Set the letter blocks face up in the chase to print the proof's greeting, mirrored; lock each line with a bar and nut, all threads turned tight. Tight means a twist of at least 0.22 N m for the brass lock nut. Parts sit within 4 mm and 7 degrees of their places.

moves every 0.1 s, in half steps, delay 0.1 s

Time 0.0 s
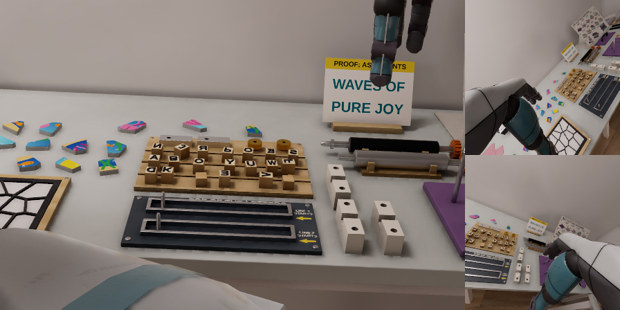C527 R543549418500600500538500593119t521486652i530630654m506630655e603543315 L420545442500600499463499407119t522514652i530370654m506370654e309543404

hold
Li499500500m500502500
Li497500500m500524498
Li495500500m500554482
Li494500499m502565454
Li495500499m503546449
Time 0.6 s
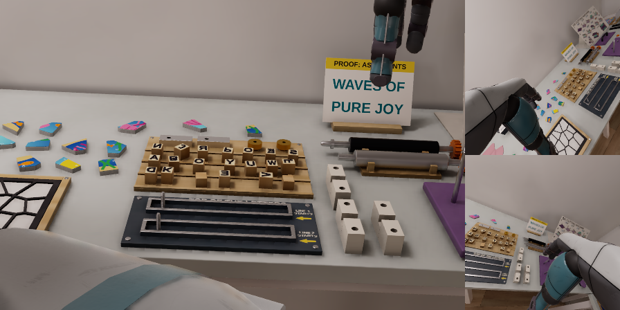C527 R543549418500600500538500593119t521486652i530630654m506630655e603543315 L420545442500600499463499407114t522514652i528370653m506387653e309543404

Li497498499m502519465
hold
Lm500501493
Li500501500m500500495
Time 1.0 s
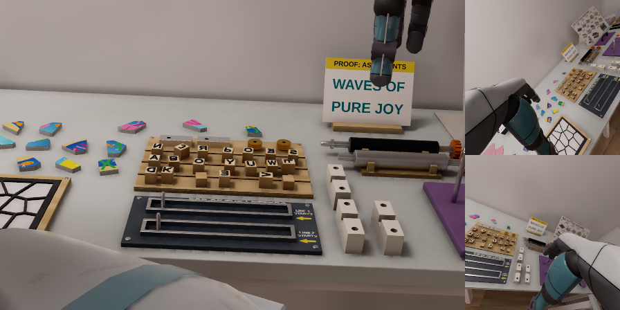C527 R543549418500600500538500593119t521486652i530630654m506630655e603543315 L420545442500600499463499407084t522514652i522372653m508446598e309543404

R506500500 L507504502t500497501i500505501m500500496
R513500500 L516510507t500493501i500508501
R523500499 L534522515503498500500t500490501i500509501
R533500501 L551532522t500490500i500509500
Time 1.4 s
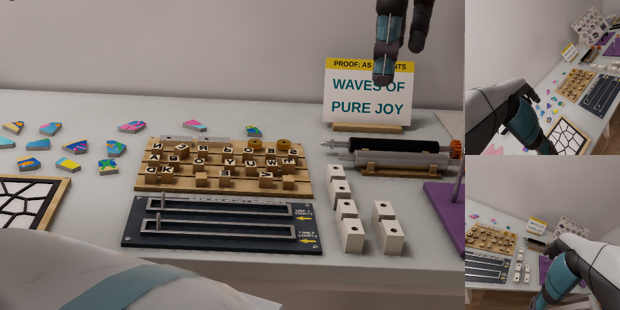C527 R544549418500600500538500593119t521486652i530630654m506630655e603544315 L421546442500600499463499407079t522510653i522377654m508446593e310543405

R541500502 L570542529500494500500t500490500i500509500
R548502501 L581550536500490500500t499490500i499510500
R555502500 L588554538500488500500t499489500i499510500
R562500499 L588554538500486500500t500489500i500511500e576506551
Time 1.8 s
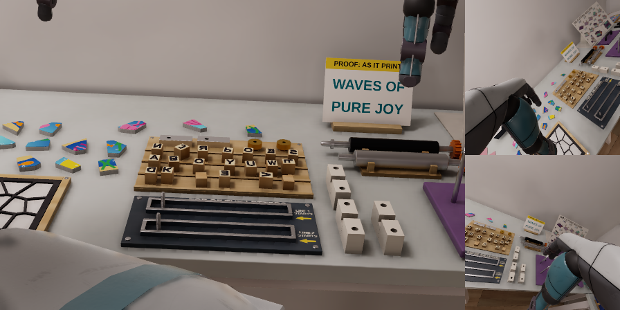C527 R552549418500600500538500593119t521486652i530630654m506630655e604545311 L434554448500600500467500406059t522497653i522389654m508446593e320545413

R564498498 L588554538502486499500t500489500i500511500
R567498498 L588554538502486499500t500489500i500510500
R568500500 L588554538502486499500t500490500i500510500
R571502500e507504468 L589556539503484500500t500491500i501511500
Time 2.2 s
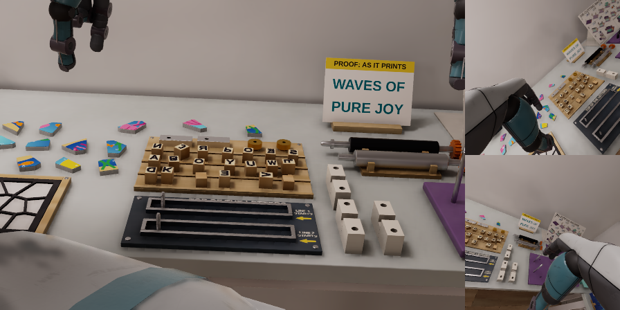C527 R563549418500600500538500593119t521486652i530630654m506630655e606547305 L450563455500600499475499403040t521485653i521402654m508446593e336547424

R568502500e505500472 L589556539503486500500t500491500i501511500
R567498498e505498472 L589554537502486499500t500491500i500504500
R562498499e505502475 L588554538502486499500t500491500i500504500
R557500499e503504485 L588554538502486499500t501499500i501504500
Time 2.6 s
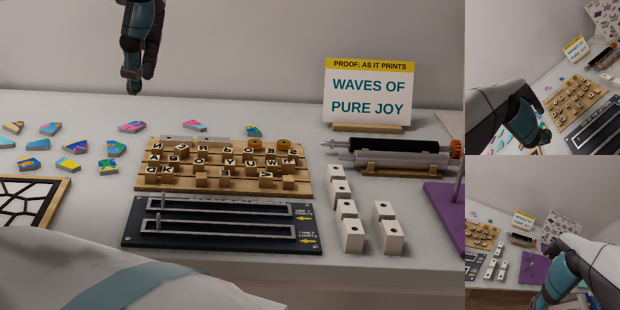C527 R579549418500600499538501593119t521486652i530630654m506630655e607547299 L470576464500600499486499401021t521472653i523415655m508446593e355551431

R550500500 L589556539502486499500t501490497i502515497m500500497
R543500500 L589554539502484499500t500499500i500501500m500499500
R534500500 L588556538502484499500t500495499i500503499m501500500e595518513
R526500499 L588554538502486499500t501488498i501509498m500500497e594516509
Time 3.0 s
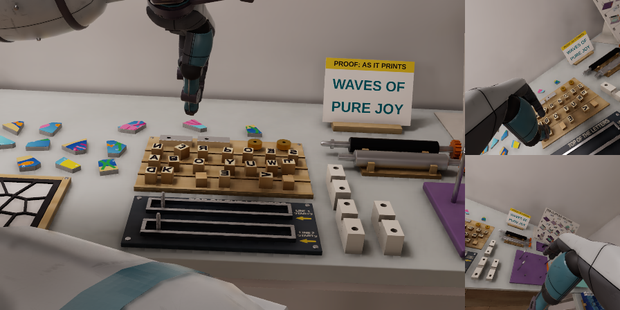C527 R590549418500600500538500593119t521486652i530630654m506630655e608548296 L488587472500600499497499400008t522464652i524424653m508446591e374555436

R516500500 L586554539503486500500t500502501i500497501m500500501e596518505
L586554539503486500500t500505502i499493502e598520500
L578558536502488499500e587524497
R500500500 L569562531e571526494
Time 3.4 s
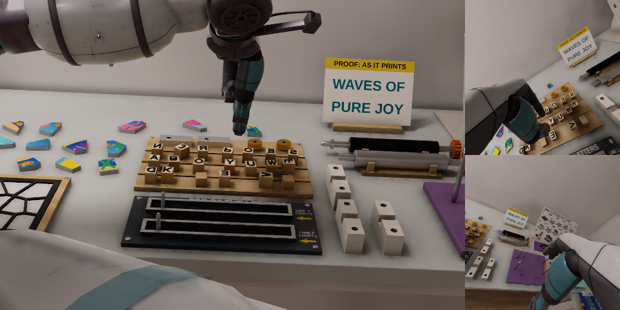C527 R593549418500600500538500593119t521486652i530630654m506630655e608548295 L506599480499600499507499400009t522463653i524421654m509446592e394559437

L552558524503496497500
L536552517
L523538512
L512526508
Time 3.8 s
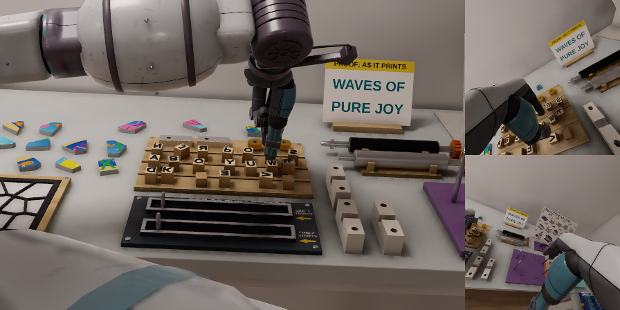C527 R594549418500600500538500593119t521486652i530630654m506630655e608548295 L517610485500600500511500401013t522465654i523419655m509445593e407564436

L507512505
L504504502500500500500
hold
L500500500
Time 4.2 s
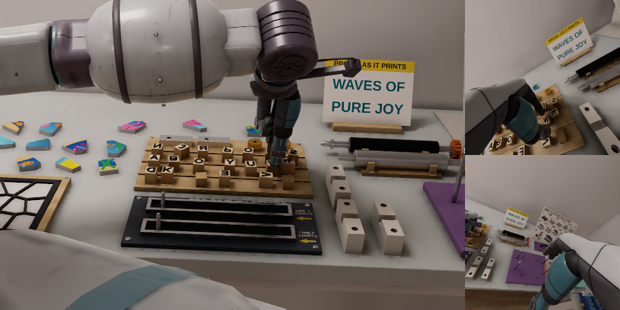C527 R593549418500600500538500593119t521486652i530630654m506630655e608548295 L519614486500600500511500401013t522465654i523419655m509445593e409566436

hold
hold
hold
L498506507
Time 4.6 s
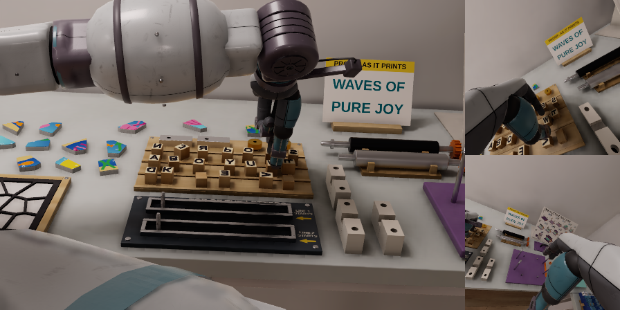C527 R593549418500600500538500593119t521486652i530630654m506630655e608548295 L519614486500600500511500401013t522465654i523419655m509445593e409566436

L498514513
L498520513
L500520506
L501518502
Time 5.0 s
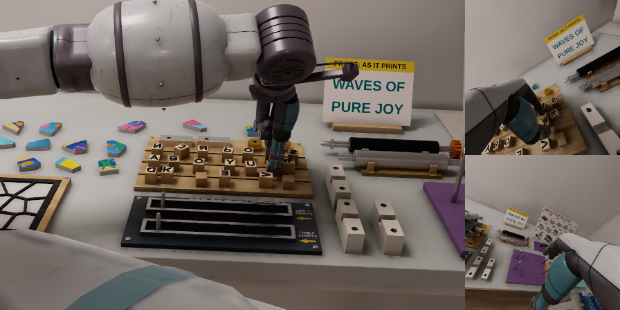C527 R593549418500600500538500593119t521486652i530630654m506630655e608548295 L519617488500600500511500401013t522465654i523419655m509445593e409567435

L500514500t500496500i500502500
L500508500t499493500i500505500
L500504500i500505500
L500502500
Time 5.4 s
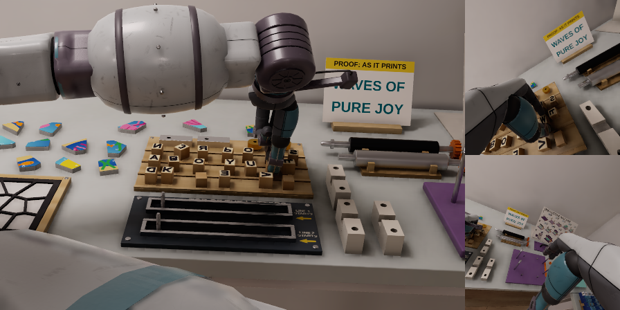C527 R593549418500600500538500593119t521486652i530630654m506630655e608548295 L519619488500600500511500401008t522462654i523421655m509445593e409569435

Lt501495498i501505498m500500499
Lt502491497i502509497m500500496
Lt502487496i502512496
L500498500m500500496e497492500
L500486500m500500496e496484501
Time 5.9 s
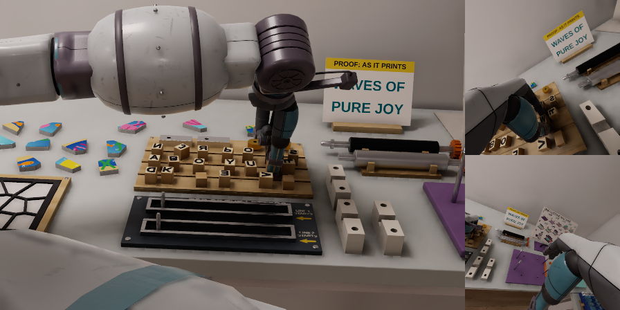C527 R593549418500600500538500593119t521486652i530630654m506630655e608548295 L519620488500600500511500401005t521460653i524423655m509445590e409569435

L500470497m500500496
L500458482m500500496
L502450462500502500500
L501464431500504500500m500500496
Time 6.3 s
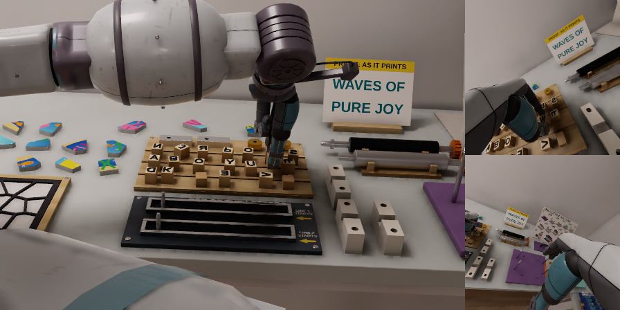C527 R593549418500600500538500593119t521486652i530630654m506630655e608548295 L519615487500600500511500401005t521460653i524423654m509445585e408566436

L503484405500504500500e486496502
L502502398500504500500m500500496e490504501
L501504407e497506500
L502510422497502500500e502512499
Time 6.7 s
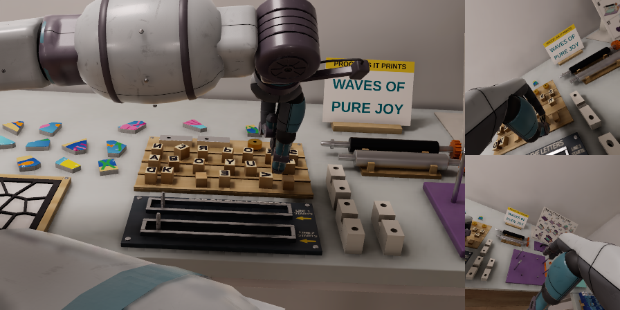C527 R593549418500600500538500593119t521486652i530630654m506630655e608548295 L519610472501600501508501400005t521460653i524423654m509445581e406565436

L503512439e504510499
L500512460498502501500
L500510476
L501506489498500501500
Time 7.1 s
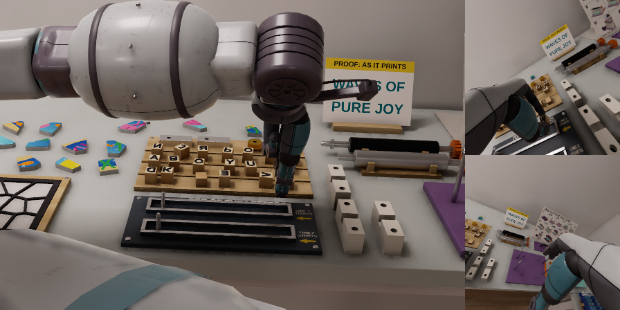C527 R593549418500600500538500593119t521486652i530630654m506630655e608548295 L520612457501600501506501400005t521460653i524423654m509445579e406567436

hold
hold
hold
hold
L500508500
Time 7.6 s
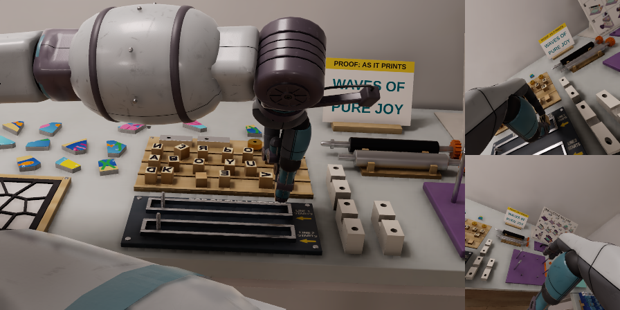C527 R593549418500600500538500593119t521486652i530630654m506630655e608548295 L520612455500600500506500400005t521460653i524423654m509445579e407567436

L502514499498500501500
L502522499
L500522500
L500520500
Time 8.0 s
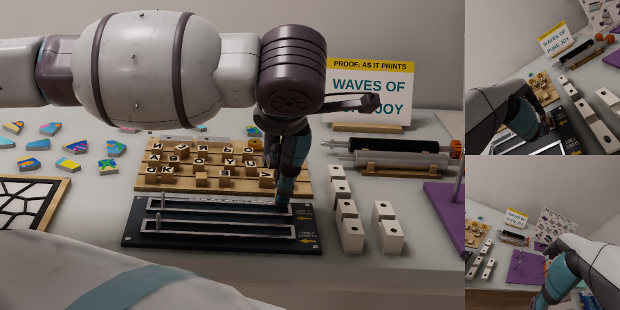C527 R593549418500600500538500593119t521486652i530630654m506630655e608548295 L520615455500600499506499400005t521460653i524423654m509445579e407569436

L503514500
L504510499
L503508500
L503506500
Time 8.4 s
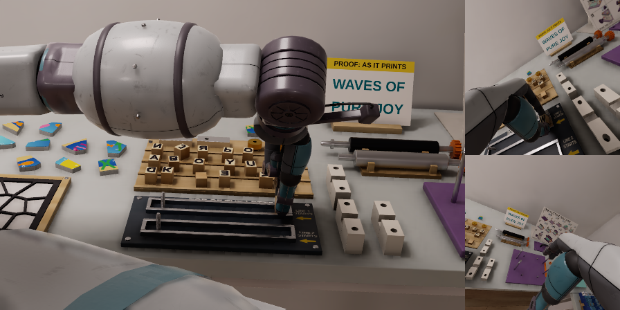C527 R593549418500600500538500593119t521486652i530630654m506630655e608548295 L520618455500600499506499400005t521460653i524423654m509445579e407571435

hold
Lt503488496m500499500
hold
hold
